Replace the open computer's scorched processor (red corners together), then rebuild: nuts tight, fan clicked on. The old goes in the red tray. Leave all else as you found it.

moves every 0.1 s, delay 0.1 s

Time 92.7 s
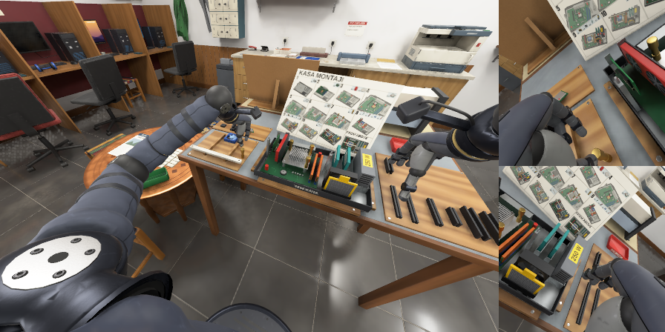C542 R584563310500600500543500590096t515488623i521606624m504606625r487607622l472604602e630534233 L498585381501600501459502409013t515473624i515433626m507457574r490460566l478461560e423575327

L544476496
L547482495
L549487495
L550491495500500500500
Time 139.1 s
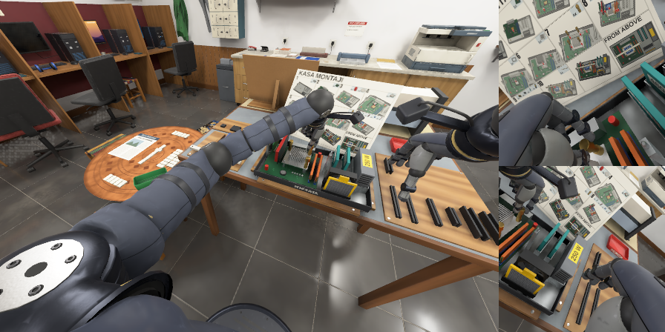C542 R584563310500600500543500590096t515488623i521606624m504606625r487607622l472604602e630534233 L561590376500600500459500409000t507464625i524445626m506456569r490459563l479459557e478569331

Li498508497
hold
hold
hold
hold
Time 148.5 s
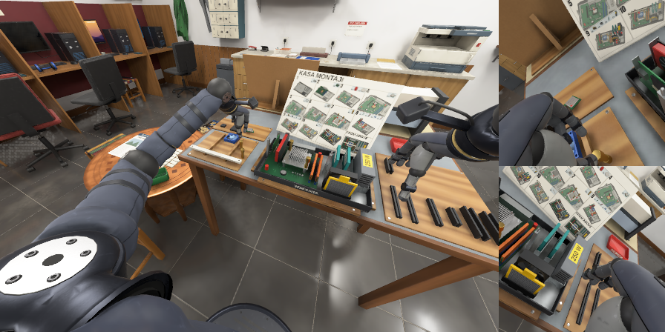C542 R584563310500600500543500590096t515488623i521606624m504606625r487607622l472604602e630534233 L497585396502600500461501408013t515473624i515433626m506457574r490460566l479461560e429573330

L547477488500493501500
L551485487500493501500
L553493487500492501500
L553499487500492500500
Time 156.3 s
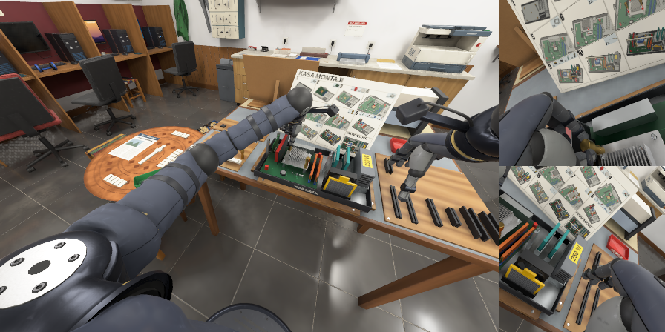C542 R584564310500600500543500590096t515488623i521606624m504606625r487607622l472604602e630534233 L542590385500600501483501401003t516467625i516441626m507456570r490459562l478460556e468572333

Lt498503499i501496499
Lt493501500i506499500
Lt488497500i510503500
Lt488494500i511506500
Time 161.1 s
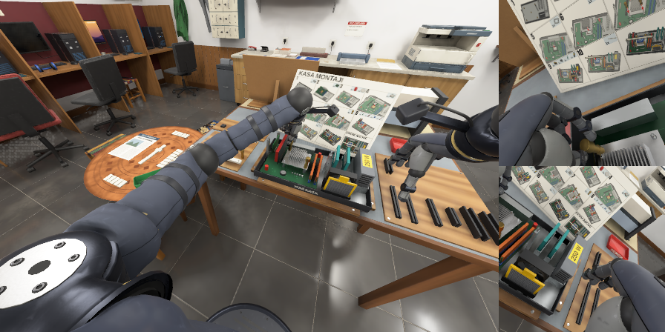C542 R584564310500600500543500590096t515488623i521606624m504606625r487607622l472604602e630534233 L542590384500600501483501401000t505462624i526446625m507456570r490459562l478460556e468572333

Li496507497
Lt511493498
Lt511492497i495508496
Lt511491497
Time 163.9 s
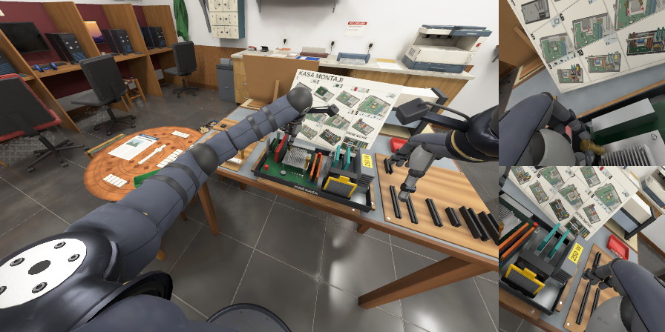C542 R584564310500600500543500590096t515488623i521606624m504606625r487607622l472604602e630534233 L542590385500600501483501401003t513467625i518442626m507456570r490459562l478460556e468572333

Lt502504500i498496500
Lt501504500i498495500
Lt497503500i503497500
Lt491500500i508500500
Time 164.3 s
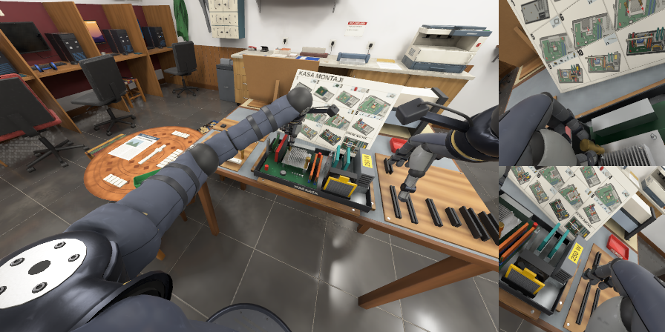C542 R584564310500600500543500590096t515488623i521606624m504606625r487607622l472604602e630534233 L542590384500600501483501401007t516470625i515438626m507456570r490459562l478460556e468572333

Lt488496500i512504500
Lt489494500i511506500
Lt496492499i504507499
Lt504490499i497510498
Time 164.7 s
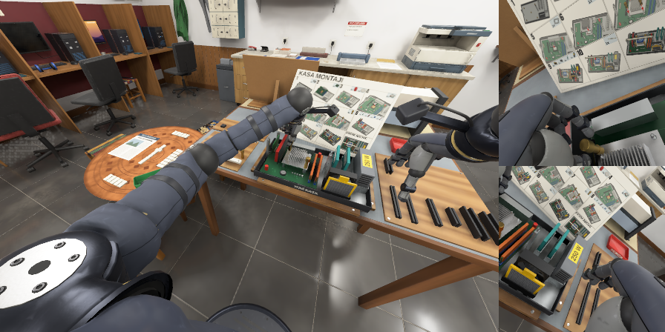C542 R584564310500600500543500590096t515488623i521606624m504606625r487607622l472604602e630534233 L542590385500600501483501401005t504468625i527440626m507456570r490459562l478460556e468572333

Lt509488498i493513496
Lt511492499i495509497
hold
Lt510493499i496507497
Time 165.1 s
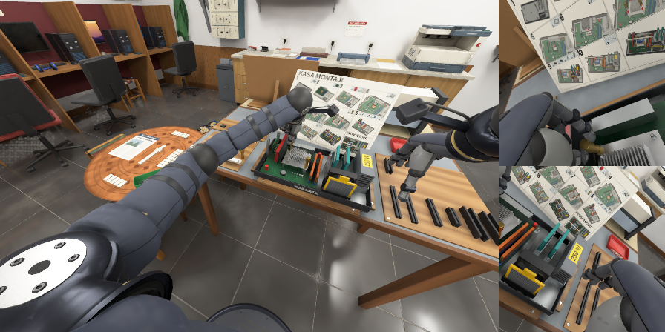C542 R584564310500600500543500590096t515488623i521606624m504606625r487607622l472604602e630534233 L542590385500600501483501401000t505462624i525446625m507456570r490459562l478460556e468572333

Lt510492497i496508496
Lt511491497i496509496
Lt511490496i496510495
Li496510496
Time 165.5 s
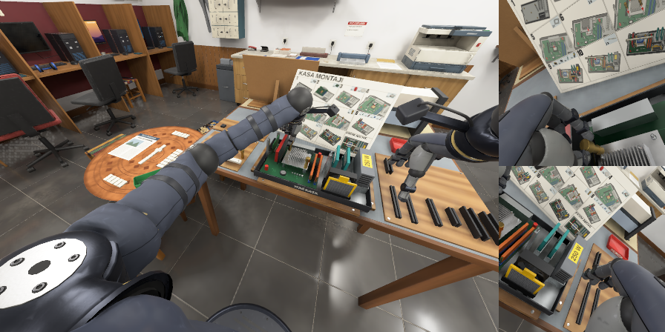C542 R584564310500600500543500590096t515488623i521606624m504606625r487607622l472604602e630534233 L542590385500600501483501401000t508465624i522444626m507456570r490459562l478460556e468572333

Lt510488496
hold
Lt504500500i498499500
Lt503503500i498497500
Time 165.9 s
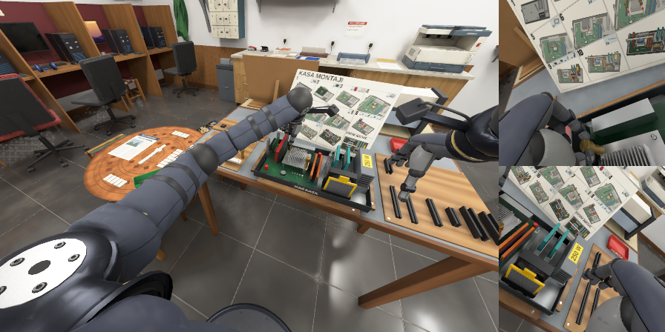C542 R584564310500600500543500590096t515488623i521606624m504606625r487607622l472604602e630534233 L542590385500600501483501401003t514467625i517442626m507456570r490459562l478460556e468572333

Lt502504500i498495500
Lt499503499i501497499
Lt493501500i506499500
Lt488497500i510502500
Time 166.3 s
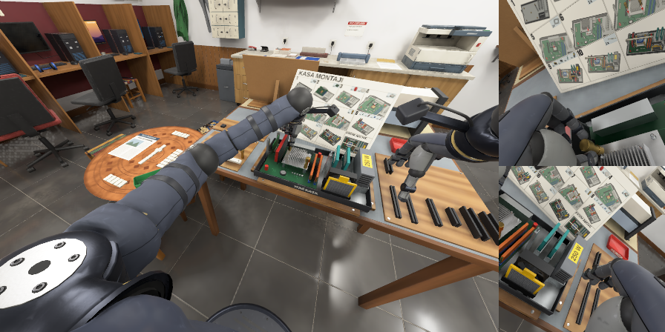C542 R584564310500600500543500590096t515488623i521606624m504606625r487607622l472604602e630534233 L542590384500600501483501401008t516470625i516438626m507456570r490459562l478460556e468572333

Lt488494500i512505500
Lt493493499i507507499
Lt501491499i500509498
Lt508489498i495512497
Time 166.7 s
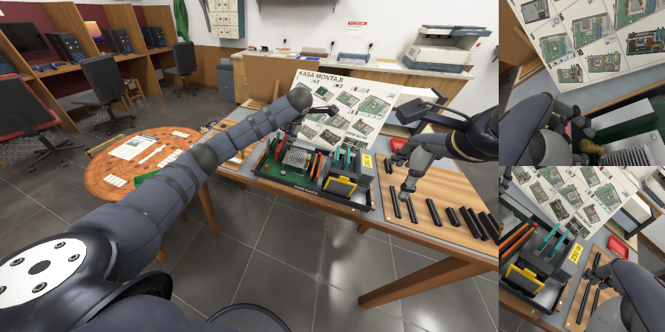C542 R584564310500600500543500590096t515488623i521606624m504606625r487607622l472604602e630534233 L542590385500600501483501401002t503466624i528442625m507456570r490459562l478460556e468572333

Lt510488498i494512496
Lt511493499i496508498
Li495507497
Lt511493498
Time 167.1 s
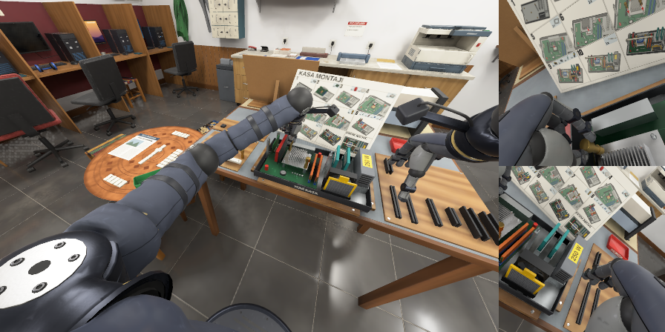C542 R584564310500600500543500590096t515488623i521606624m504606625r487607622l472604602e630534233 L542590384500600501483501401000t506462624i526447625m507456570r490459562l478460556e468572333

Lt511491497
Li496509496
Lt511489496
Li496510496
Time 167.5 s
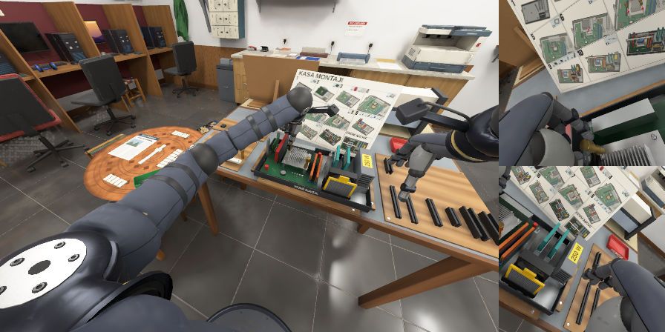C542 R584564310500600500543500590096t515488623i521606624m504606625r487607622l472604602e630534233 L542590385500600501483501401000t509465624i522444626m507456570r490459562l478460556e468572333

Lt509487496
Lt508487496
Lt504501500i498498500
Lt503504500i498495500
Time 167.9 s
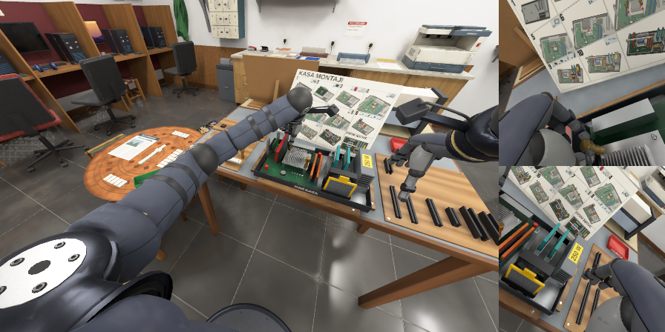C542 R584564310500600500543500590096t515488623i521606624m504606625r487607622l472604602e630534233 L542590385500600501483501401003t513467625i517442626m507456570r490459562l478460556e468572333

Lt501504500
Lt496503500i504497500
Lt490499500i509501500
Lt488495500i512505500
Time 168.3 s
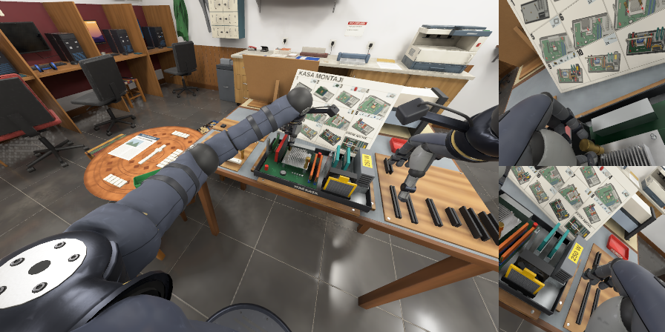C542 R584564310500600500543500590096t515488623i521606624m504606625r487607622l472604602e630534233 L542590384500600501483501401009t515471625i516437626m507456570r490459562l478460556e468572333

Lt491493499i509507499
Lt498492499i503508499
Lt505490499i496510498
Lt509488498i493512496
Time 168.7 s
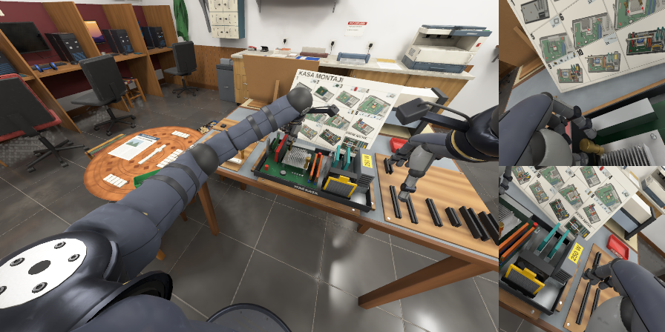C542 R584564310500600500543500590096t515488623i521606624m504606625r487607622l472604602e630534233 L542590385500600501483501401000t503465624i528444625m507456570r490459562l478460556e468572333

Lt511492499i495508497
hold
Li497507497
Lt511492497i496508496
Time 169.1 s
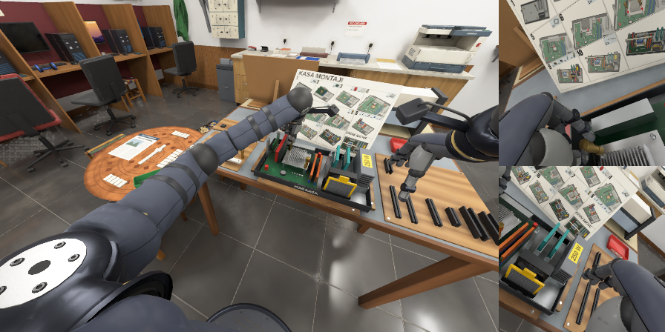C542 R584564310500600500543500590096t515488623i521606624m504606625r487607622l472604602e630534233 L542590384500600501483501401000t506463624i525446625m507456570r490459562l478460556e468572333

Lt511491497i495509496
Lt511490496
Li496511496
Lt509487496
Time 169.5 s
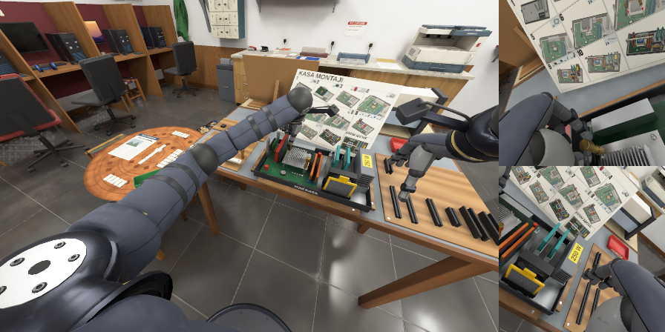C542 R584564310500600500543500590096t515488623i521606624m504606625r487607622l472604602e630534233 L542590385500600501483501401001t510466624i520443626m507456570r490459562l478460556e468572333

Lt508487496
Lt503500500i498499500
Lt502503499i499496499
Lt501504499i499495499
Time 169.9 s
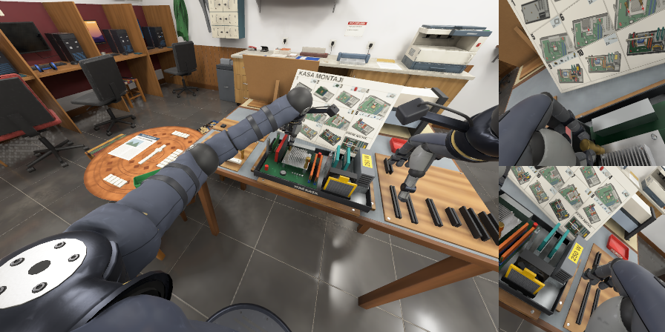C542 R584564310500600500543500590096t515488623i521606624m504606625r487607622l472604602e630534233 L542590385500600501483501401003t515467625i516441626m507456570r490459562l478460556e468572333

Lt498503499i502497499
Lt492501500i507499500
Lt488497500i511503500
Lt488494500i511506500
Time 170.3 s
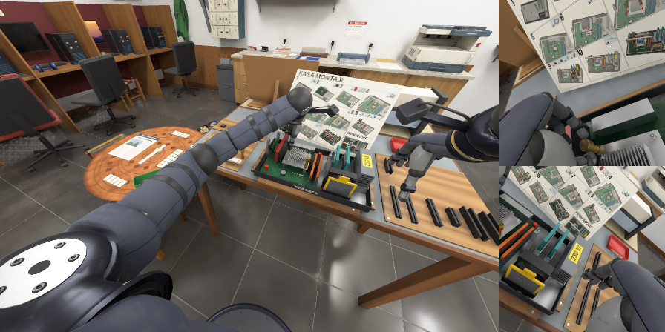C542 R584564310500600500543500590096t515488623i521606624m504606625r487607622l472604602e630534233 L542590384500600501483501401009t513471624i518437625m507456570r490459562l478460556e468572333

Lt495492500i506507500
Lt503490500i499509499
Lt509488499i494512497
Lt510489498i494512496
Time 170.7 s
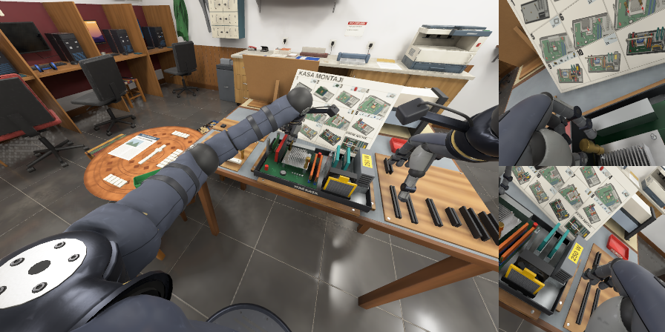C542 R584564310500600500543500590096t515488623i521606624m504606625r487607622l472604602e630534233 L542590385500600501483501401000t504463624i528445625m507456570r490459562l478460556e468572333

Lt511493499i496508497
Li496508497
Lt511493498
Lt511492497i495508496
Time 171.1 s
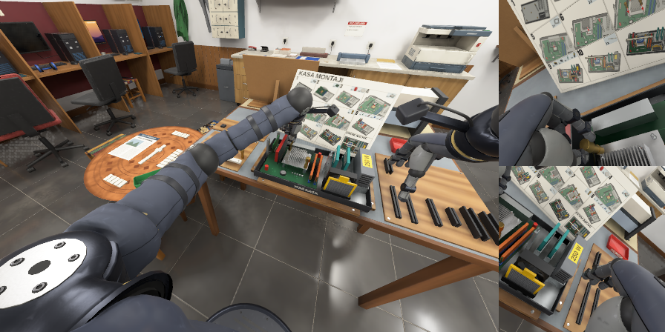C542 R584564310500600500543500590096t515488623i521606624m504606625r487607622l472604602e630534233 L542590385500600501483501401000t506463625i525446625m507456570r490459562l478460556e468572333

Lt511490496
Lt511489496i495510495
Lt511488496
hold
